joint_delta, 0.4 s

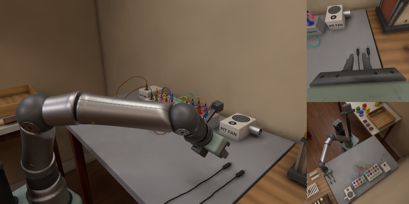R joints -69 -31 -126 79 10 51 126, 314 -576 85, 66 -23 -72, -33 -95 0, 26. Torso joints 268. Base. Camera -239 -733 469, 75 54 -37, 57 -82 -3

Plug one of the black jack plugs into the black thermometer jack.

R500494498527499469501500 B500500500
